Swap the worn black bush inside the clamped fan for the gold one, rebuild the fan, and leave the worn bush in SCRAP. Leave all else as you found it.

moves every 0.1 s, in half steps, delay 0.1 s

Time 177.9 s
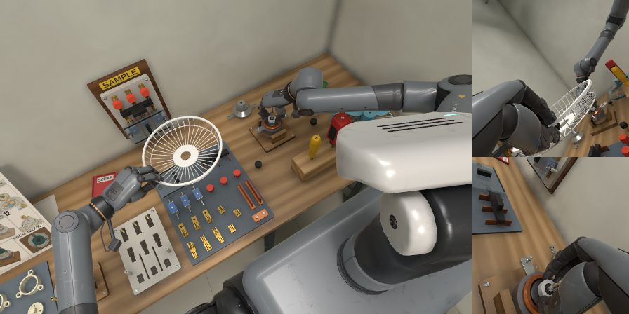C560 R512709410500600500409500542020t517528623i525565624m506564624r487541558e612637363 L430676336543573553454568443000t517458623i524446624m506449624r486457557e428659217

R500462500
R500454500
R500448500
R500446498
R502446500
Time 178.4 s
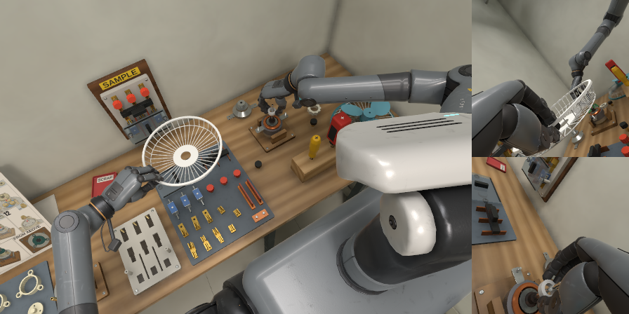C560 R512697410500600500409500542020t516528623i525565624m506565624r487542557e613631364 L429676336543573553454568443000t517458623i524446624m506449624r486457557e428659217

R500446500
R498448500
R490464497
R473486492
R453512484
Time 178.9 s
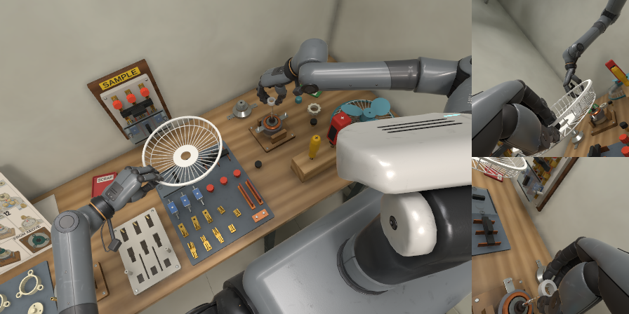C560 R509685409500600500409500542020t516528623i525565624m506565624r487542557e613626365 L430676335543573553454568443000t517458623i524446624m506449624r486457557e428659217

R434538479500498500500
R422554478
R418562482502498500500
R417564492502498500500
R418564506500496502500e417542510
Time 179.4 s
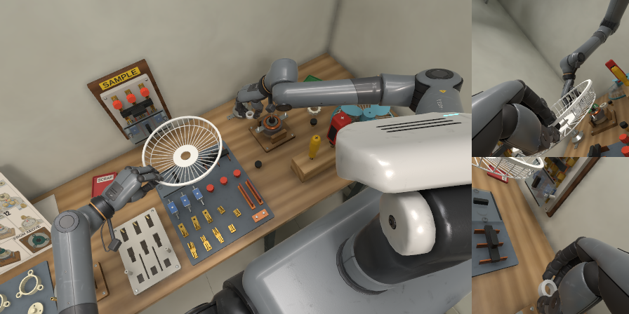C560 R491697405501600500408501540020t516528623i525565624m506565624r487542557e600638369 L429676336543573553454568443000t517458623i524446624m506449624r486457557e428659217

R419566520
R425564536502498502500
R429564544502498500500
R433564547502498500500
R447562540502498502500
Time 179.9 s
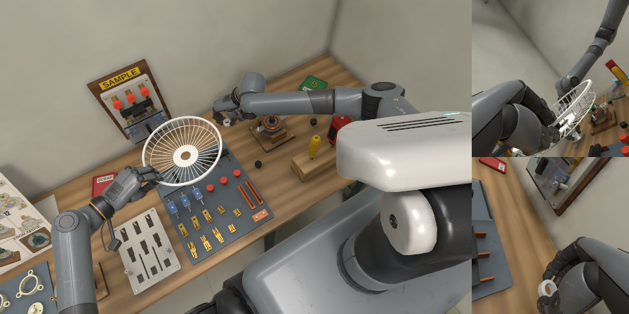C560 R470715413501600499407501538020t516528623i525565624m506565624r487542557e575647370 L429676336543573553454568443000t517458623i524446624m506449624r486457557e428659217

R468558527
R487548515
R498538506
R502526502
hold
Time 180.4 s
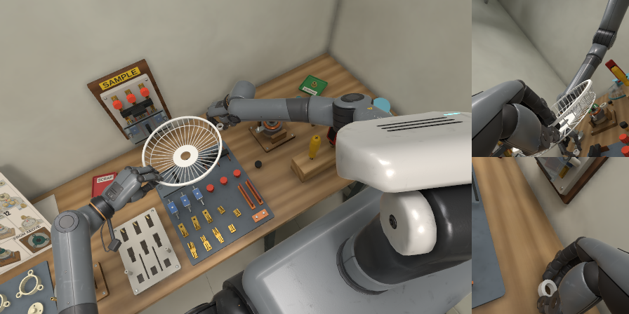C560 R463729418500600500407500537020t516528623i525565624m506565624r487542557e558651366 L429676336543573553454568443000t517458623i524446624m506449624r486457557e428659217

hold
hold
Rt501504499i500498500m500498500
Rt500501500i500500501m500499500
Rt500499500i500501500m500501500
Rt500498500i500502500m500502500
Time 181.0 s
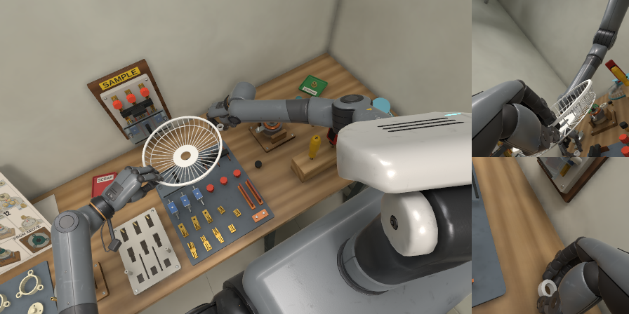C560 R464729418500600500407500537021t517527623i525565624m506565625r487542557e557652365 L430676335543573553454568443000t517458623i524446624m506449624r486457557e428659217

Rt500498500i500503500m500503500
R500498500t500497500i500503500m500503500
R502480500t500494500i501507500m500505500r500499504
R502458500m500505500r500498506
R510444495i500503500r500498506
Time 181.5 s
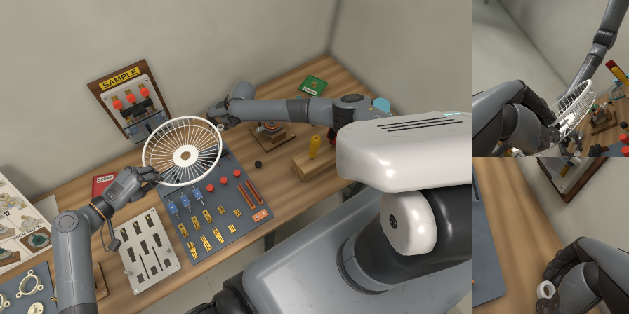C560 R464728418500600500407500537029t516524623i526570624m506569625r487542558e559652366 L429676336543573553454568443000t517458623i524446624m506449624r486457557e428659217

R519438487r500499505e548476522
R538434473r500500504
R555430462500502500500
R567434457
R573434456498502500500
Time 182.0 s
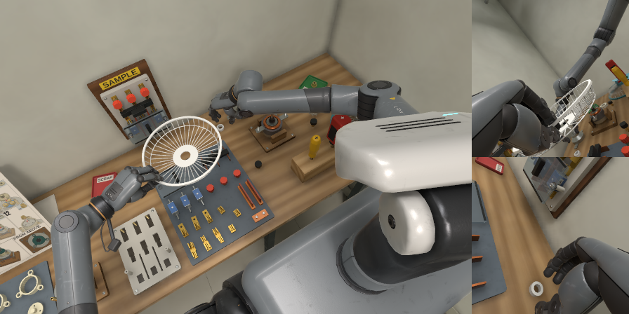C560 R473708411500600501408499538036t516520623i526573624m506573625r487540566e581645371 L429676336543573553454568443000t517458623i524446624m506449624r486457557e428659217

R575434464
R579432478498502498500
R580432492498502498500
R579436504498502500500
R573446514498502500500
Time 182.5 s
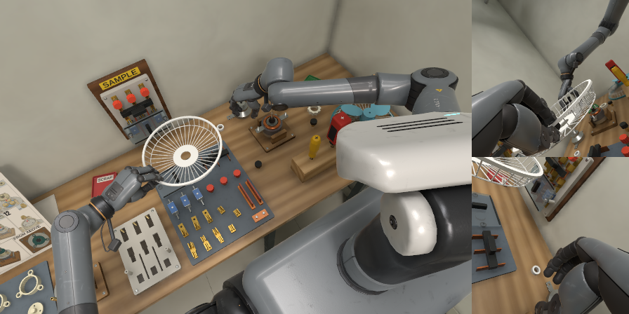C560 R492692405500600501408500540036t516520623i526573624m506573625r487540566e600636369 L429676336543573553454568443000t517458623i524446624m506449624r486457557e428659217

R566462519
R556484518e539462485
R545510517e527476488
R535540511498502498500
R525564508
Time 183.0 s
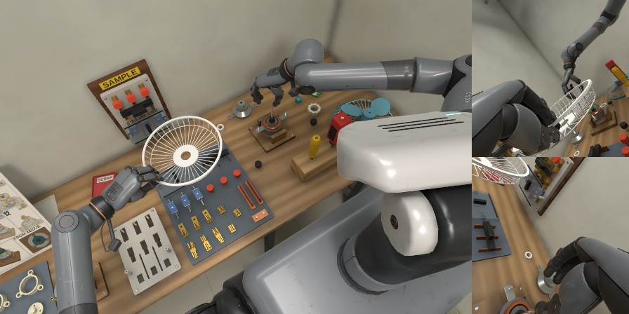C560 R509684409500600500408500540036t516520623i526573624m506573625r487540566e613625365 L430676336543573553454568443000t517458623i524446624m506449624r486457557e428659217

R514570505
R506564502
R502538500
hold
hold
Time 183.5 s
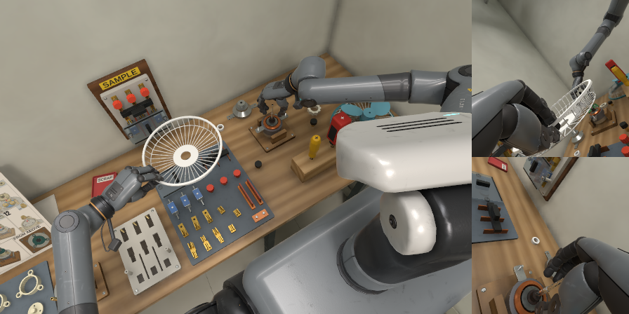C560 R513700410500600499409501541036t516520623i526573624m506573625r487540566e613631364 L430676336543573553454568443000t517458623i524446624m506449624r486457557e428659217

hold
R500518500t500504500i500496500m500495500
R500536500
R500542500t500504500i500496500m500495500
R500536500t500503500i500496500m500495500
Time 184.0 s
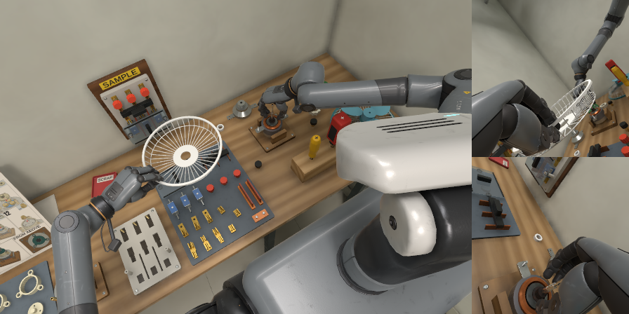C560 R513705410500600499409501541029t516524623i526569624m506569625r487540566e613634363 L429676336543573553454568443000t517458623i524446624m506449624r486457557e428659217

R502522498t500503500i500496500m500495500
R500506500t500503500i500496500m500495500
Rt500503500i500496500m500495500
Rt500503500i500496500m500495500
Rt500503500i500496500m500495500
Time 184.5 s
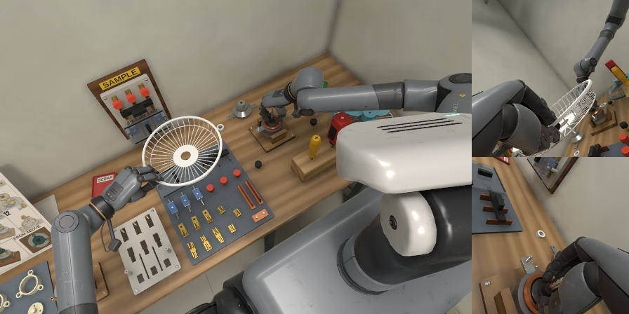C560 R513709410500600500409501541018t517528623i525564624m506562625r487540566e612636363 L430676336543573553454568443000t517458623i524446624m506449624r486457557e428659217

Rt500504500i500496500m500500499
Rt500504500i500496500m500501499
Rt500504500i500496500
R502500498t500504500i500501500
R504500500t500504500i500501500
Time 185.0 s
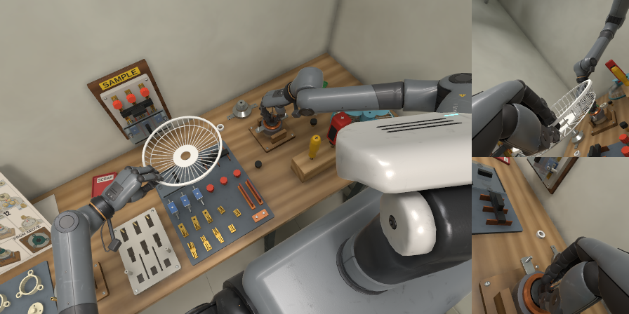C560 R512709410500600500409501541011t517533623i525560625m506562624r487540566e612636363 L429676336543573553454568443000t517458623i524446624m506449624r486457557e428659217

Rt501504499i500496499m500498499
R502500500t501511496i499490497m500492497r500500498
Rt502515494i499487496m500490496r500500497
Rt502516494m500489496
Rt502519493i499487495m500488495r500500497
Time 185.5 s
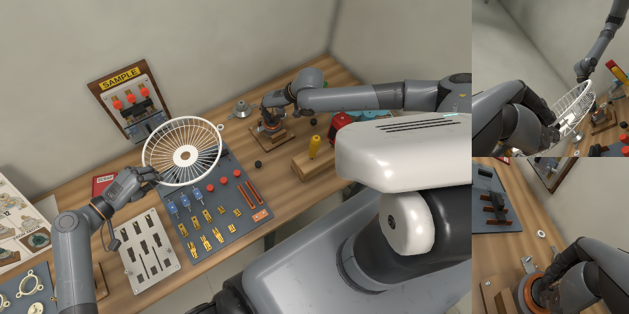C560 R513709410500600500409500541008t517536623i525558625m506562625r487540564e612636363 L429676336543573553454568443000t517458623i524446624m506449624r486457557e428659217

Rt502521492i499486495m500487494r500500497
hold
Rr500500497
hold
hold
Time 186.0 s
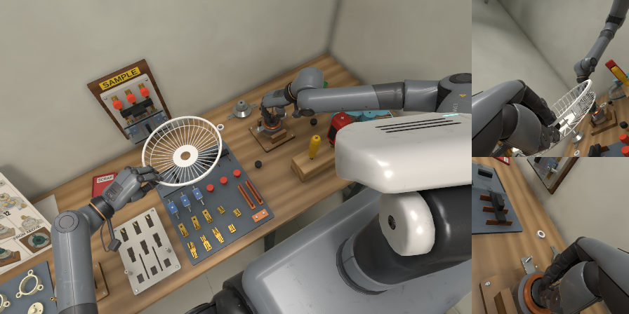C560 R513709410500600500409500541007t516536623i524558625m506562625r487540560e612636363 L429676336543573553454568443000t517458623i524446624m506449624r486457557e428659217

R502484500r500501498
R502468500
R502454502t504521491i499484493m500489495
R502446502r500501499
R502444502
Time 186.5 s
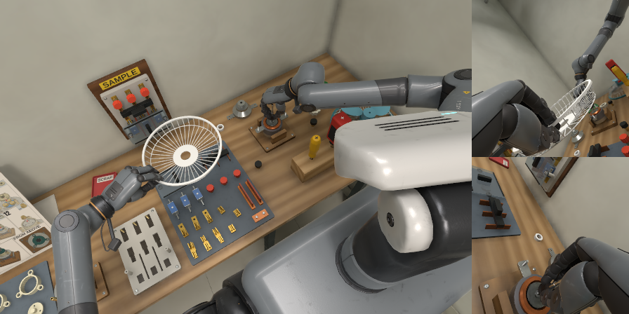C560 R513703410501600499409501541005t516537622i525559625m506558624r487541557e613634363 L429676336543573553454568443000t517458623i524446624m506449624r486457557e428659217

R502444502
R502446502
R502446502
R502448502
R500450502
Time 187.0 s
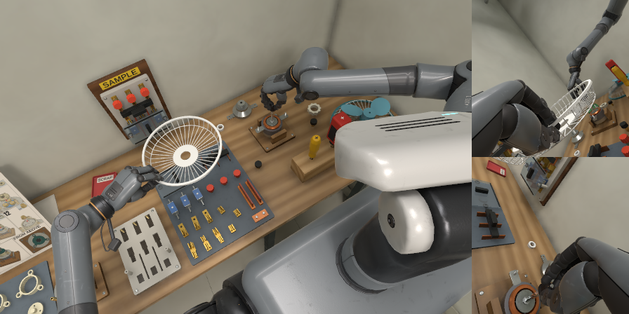C560 R513691410501600499409501541005t516537622i525559625m506558624r487542557e615628363 L429676336543573553454568443000t517458623i524446624m506449624r486457557e428659217

R500464502502502502500
hold
R502496500500500500500t503518493i499485495m500491496r500501499
Rt503514495i499488496m500494497
hold
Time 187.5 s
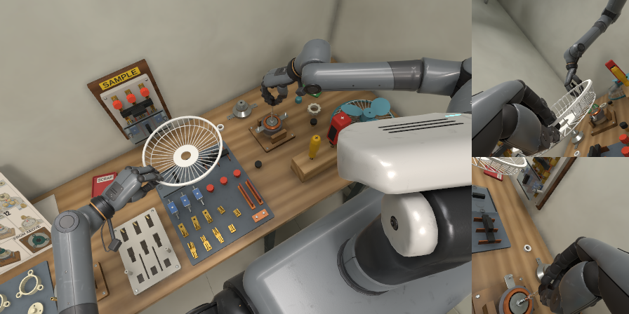C560 R513686410500600500409500542005t516537622i524558625m506558624r486543556e616625363 L430676336543573553454568443000t517458623i524446624m506449624r486457557e428659217

hold
hold
R500498498
R498498500
R498498500
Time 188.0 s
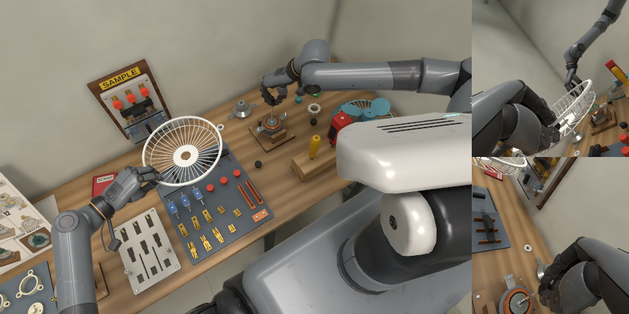C560 R513686410500600500409500542005t516536623i524558625m506558623r486543556e616625363 L430676336543573553454568443000t517458623i524446624m506449624r486457557e428659217

hold
hold
hold
R502486494500502500500t502512496i499490496m500496498
R501478488500504500500t502510497i499491497m500497499e506484498
R500492470500508500500t502508498i499492497e512488493 Li497531479m501527480
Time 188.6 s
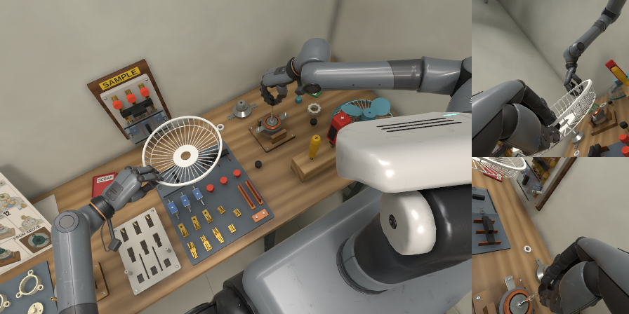C560 R513684409500600500410500543005t516536623i524558625m506558623r486543556e616624363 L429676336543573553454568443000t517458623i524446624m506449624r486457557e428659217

R498514450500512500500t502507498m500498499
R499538432500516500500
R500554422500522500500
R500560418500526500500t502509497
R498560418500528500500t502510497i499492497
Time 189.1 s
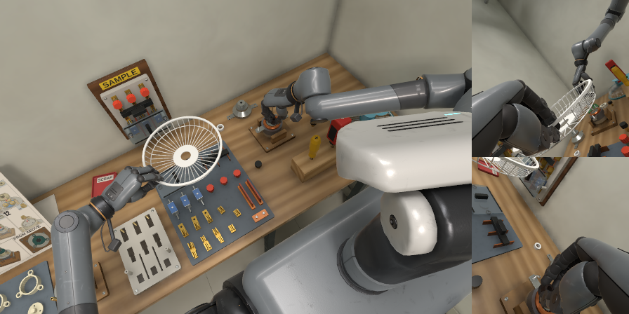C560 R512694390500600500419501559006t516535623i524558625m506558623r486543556e620631359 L430676336543573553454568443000t517458623i524446624m506449624r486457557e428659217

R498562418500528500500
R496560418500528502500
R498560420502528500500
R498562420502528500500
R498564426500524500500e481572463
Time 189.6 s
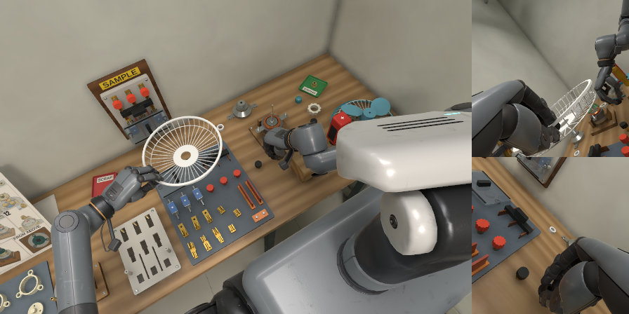C560 R512709370500600500436500577006t516535623i524558625m506558623r486543556e618648352 L430676336543573553454568443000t517458623i524446624m506449624r486457557e428659217

R499566432500520500500e481562463
R498560454500516500500e484548469
R498552476500510500500t502506499i499494498m500500501
R499542492
R500530498r500500501
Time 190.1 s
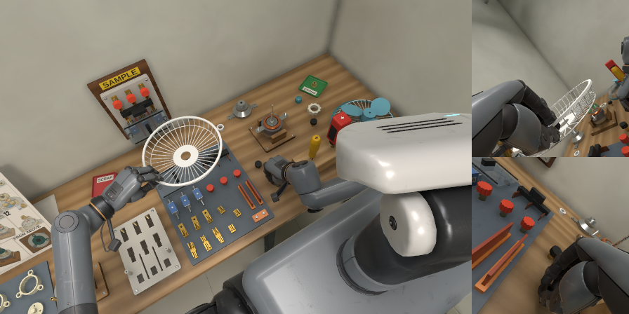C560 R512726357500600500449500586007t516535623i524558625m506559624r486543556e614664343 L429676336543573553454568443000t517458623i524446624m506449624r486457557e428659217

R500516500m500499499
hold
hold
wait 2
R502500502
hold
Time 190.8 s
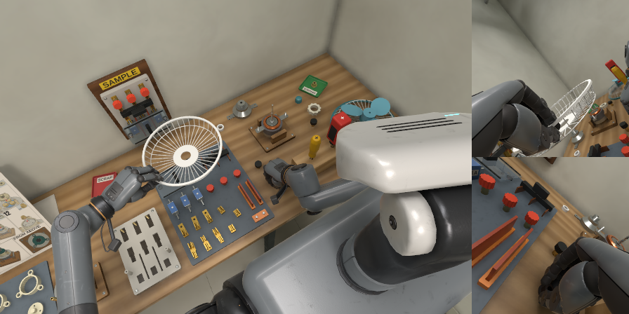C560 R511729357500600500448500586007t517535624i524558625m506559624r486543557e613665342 L429676336543573553454568443000t517458623i524446624m506449624r486457557e428659217

hold
hold
R500502500t500503499i500497499m500499500
Rt500499500i500499500m500499500
R500502500i500501500m500501500
Rt500499500i500502500m500502500
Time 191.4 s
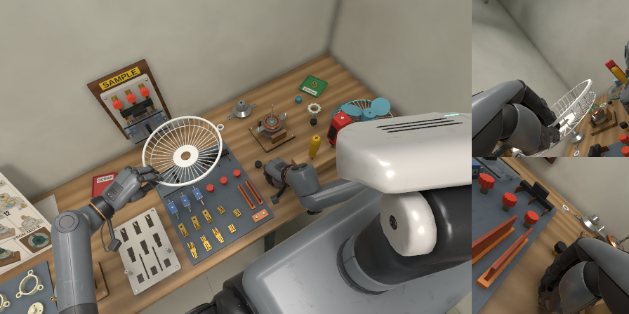C560 R512729357500600500448500586009t517533624i524558625m506559624r486543557e613665342 L429676336543573553454568443000t517458623i524446624m506449624r486457557e428659217

Rt500498500i500503500m500504500
R500498500t500497500i500503500m500504500
R502480500t500492500i501510500m500511501r500499504
R502458500t500488500i501514500m500515501r500499505
R502444502m500510501r500499505
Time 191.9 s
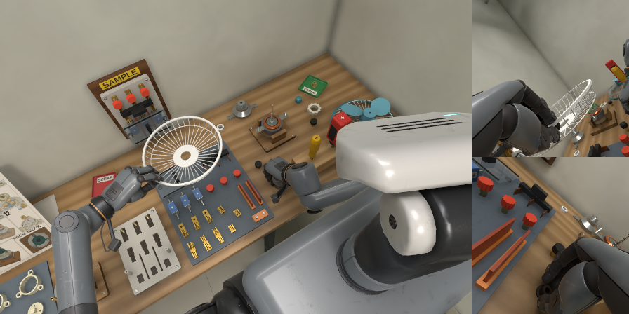C560 R512726357500600500448500586022t517528624i525565625m506567624r487542559e614665342 L429676336543573553454568443000t517458623i524446624m506449624r486457557e428659217

R502440506m500504500r500499505e505478518
R505438514r500499504e508472521
R508440521r500499504e510470519
R512448529e513468517
R517452537
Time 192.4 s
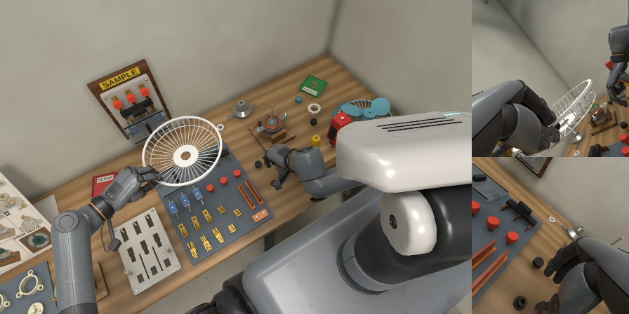C560 R513710361500600500448500586038t516519624i526574625m506574625r487541566e616658347 L429676336543573553454568443000t517458623i524446624m506449624r486457557e428659217

R520458547
R522464554
R529470564
R534474574
R537480585
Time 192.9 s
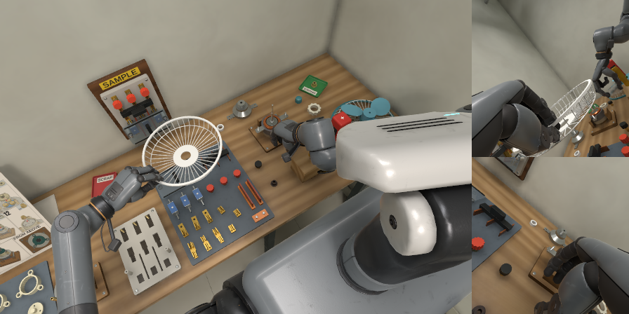C560 R520699376500600500448500585038t516519624i526574625m506574625r487540567e622646350 L429676336543573553454568443000t517458623i524446624m506449624r486457557e428659217

R539486591500502500500e521440506
R541490595
R540494597
R542500597
R541504595
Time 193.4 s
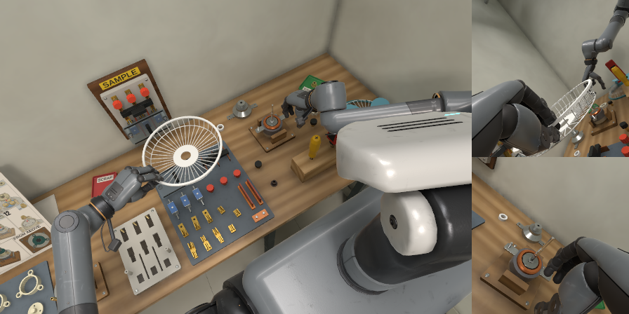C560 R530696402500600500449500586038t516519624i526574625m506574625r487540567e627632351 L429676336543573553454568443000t517458623i524446624m506449624r486457557e428659217

R539506593
R542508597
R542508597
R539510593
R539514593
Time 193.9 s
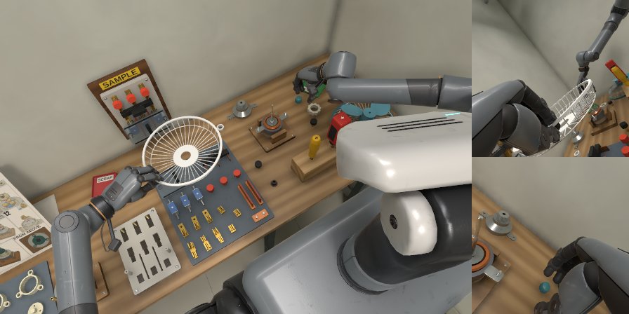C560 R542698428500600500449500586038t516519624i526574625m506574625r487540567e625629354 L430676336543573553454568443000t517458623i524446624m506449624r486457557e428659217

R539516593
R539522593
R539526589
R534532580
R527536570
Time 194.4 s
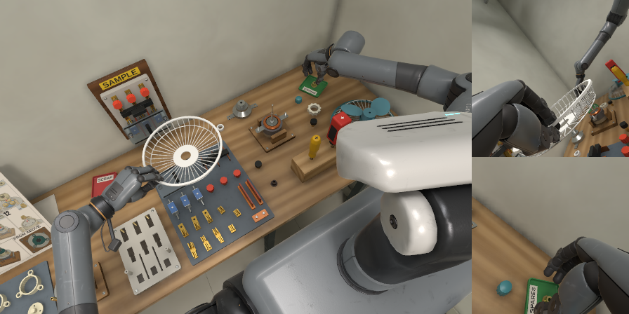C560 R553704454499600500449500586038t516519624i526574625m506574625r487540567e616634361 L430676336543573553454568443000t517458623i524446624m506449624r486457557e428659217

R522542554502498498500
R517544541
R512548525
R507546514
R502528506
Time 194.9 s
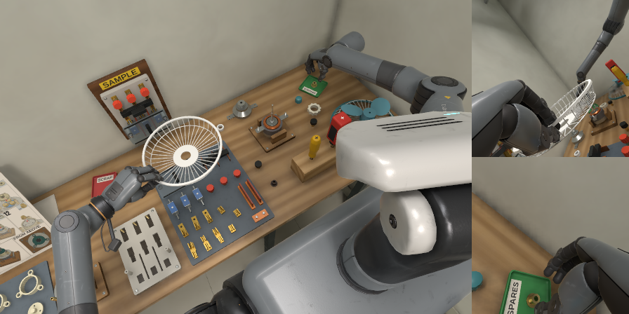C560 R558716466500600500448500586038t516519624i526574625m506574625r487540567e603641366 L429676336543573553454568443000t517458623i524446624m506449624r486457557e428659217

hold
hold
hold
R502514502t500504500i500496500m500497500
R502530502t500506500i499494500m500495500
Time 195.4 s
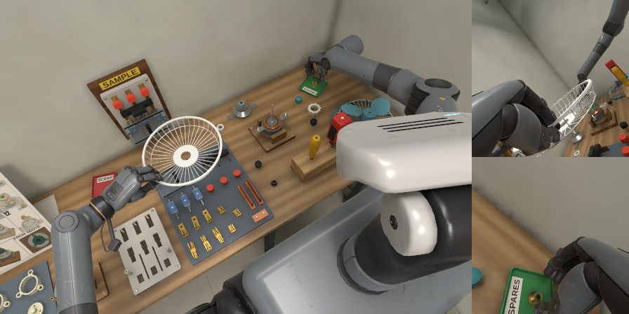C560 R558720467500600500448500586037t516520624i526574625m506573625r487540567e599644367 L430676335543573553454568443000t517458623i524446624m506449624r486457557e428659217

R502534502t500502500i500499500m500499500
R502532502t501506499i500497499m500497499r500500499
R502530502t500501500i500498500m500498500r500499500
R500526500t500503500i500496500m500498500r500500499
R500514500t500506499i500496500m500497500r500500498
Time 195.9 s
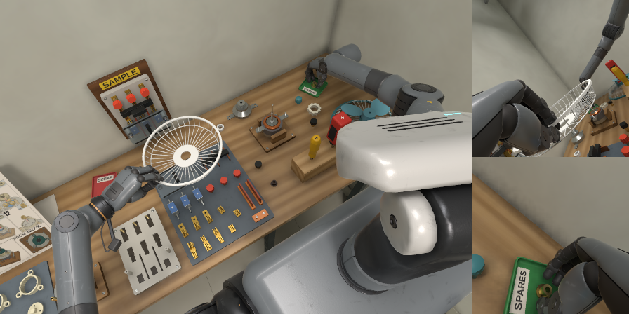C560 R559728467500600500448500586027t517525623i525568625m506569624r487540566e594647367 L430676336543573553454568443000t517458623i524446624m506449624r486457557e428659217

Rt500501500i500501500m500499500r500500501
Rt500499500r500500501
Rm500501500
Rt500501500i500498500m500498500
R502502496t500503500i500496500m500495500
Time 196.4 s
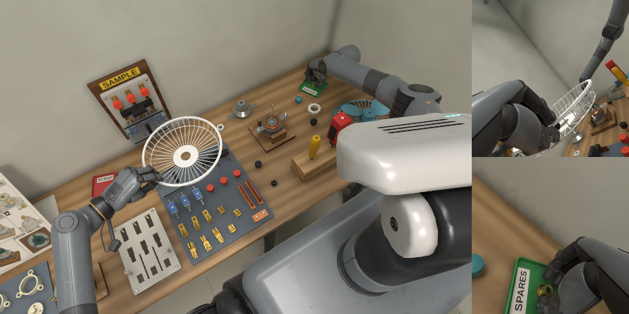C560 R559728467500600500448500586024t517527623i525567624m506568624r487540567e593647367 L429676335543573553454568443000t517458623i524446624m506449624r486457557e428659217

R504496496e518490499
R504496498t500503500i500496500m500495500
R502496498t500503500i500496500m500495500
Ri500496500m500495500
Rt500503500i500496500m500495500
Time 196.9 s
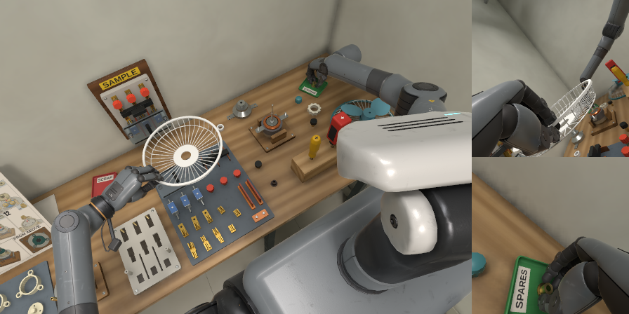C560 R559727466500600500448500586013t517531623i525562624m506560624r487540567e595646367 L430676336543573553454568443000t517458623i524446624m506449624r486457557e428659217

Rt500503500i500495500m500495500
Rt500503500i500495500m500495500
Rt500501500i500499500m500499500
R500500500t500506499i500499499m500499499r500500499
Rt501511496i500497498m500497497r500500497
Rt501513496i500495498m500495497
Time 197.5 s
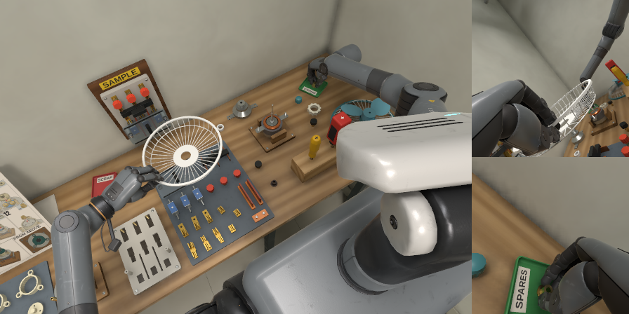C560 R559727466500600500448500586009t517532624i524558625m506556625r487540566e595646367 L430676336543573553454568443000t517458623i524446624m506449624r486457557e428659217

Ri500494498m500494497r500500497
Ri499493498m500493498r500500497
R500496500r500500497
R500478500r500500497
R500456498
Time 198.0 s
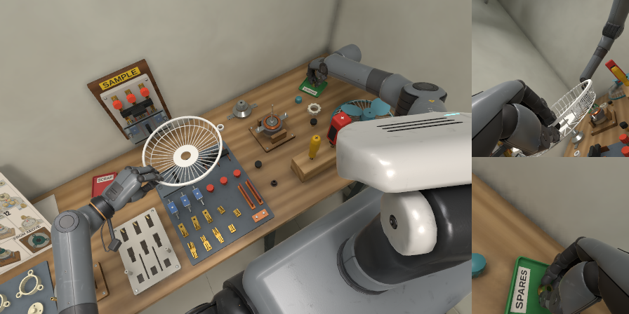C560 R559727467500600500448500586006t517534623i524558625m506556625r487540562e595646367 L430676336543573553454568443000t517458623i524446624m506449624r486457557e428659217

R491444487500496500500m500494497r500501497
R480442471500490500500
R462442453498486500500
R449442438498482500500r500501498
R442444428500478502500
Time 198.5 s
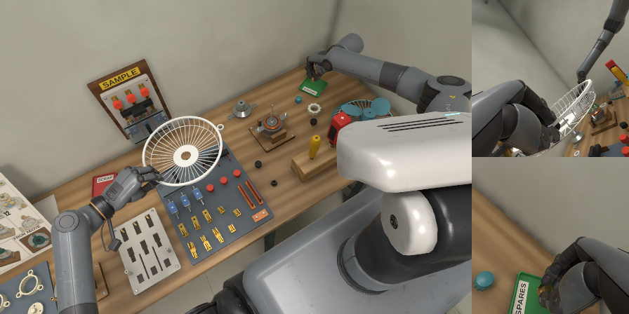C560 R554713461501600500443500582006t517534623i524558625m506555625r487541558e607639365 L430676336543573553454568443000t517458623i524446624m506449624r486457557e428659217

R440448426500478502500
R438448426498476500500e525466492
R438448426498474500500e518466497
R440450426498474500500e514472497
R438450426498474500500e508478499
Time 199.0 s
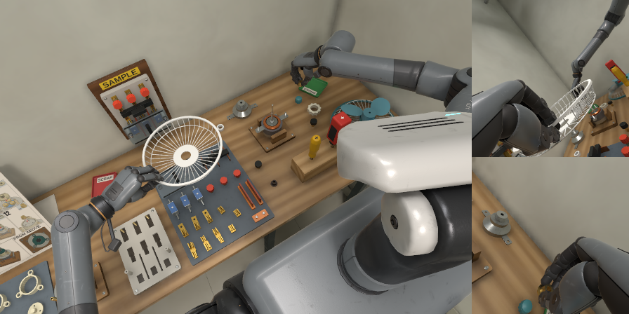C560 R537698441500600501426500568006t517534623i524558625m506555625r487542556e616630362 L430676336543573553454568443000t517458623i524446624m506449624r486457557e428659217

R438448426498476500500e504480502
R440448426498478502500
R440450428498478502500
R443458432500480500500
R452474444500486500500
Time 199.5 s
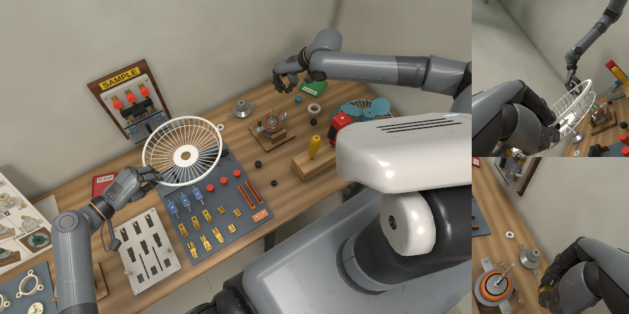C560 R521684420500600500413500550006t517534623i524558625m506555625r487542556e617625362 L430676336543573553454568443000t517458623i524446624m506449624r486457557e428659217

R465492457500490500500
R480516475
R491530493498498500500
R500536498
R502532500
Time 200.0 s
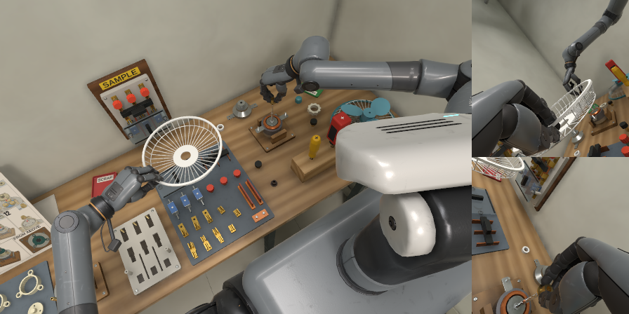C560 R512685411500600500409500542006t517534623i524558625m506555625r487542556e615629363 L429676336543573553454568443000t517458623i524446624m506449624r486457557e428659217

R500518500
hold
hold
R502518500
R502536500
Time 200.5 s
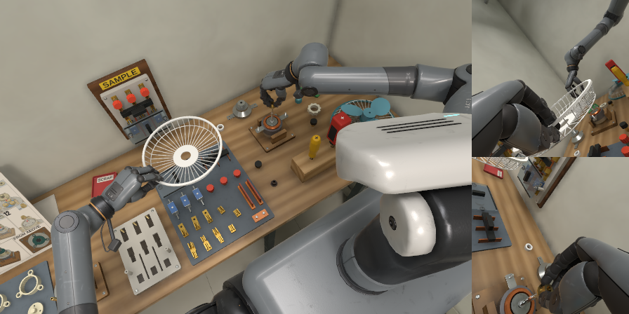C560 R512689411500600500409500542006t517534623i524558625m506555625r487542556e615630363 L429676335543573553454568443000t517458623i524446624m506449624r486457557e428659217

R500542502
R500542502
R500542500
R500542500
R502536502
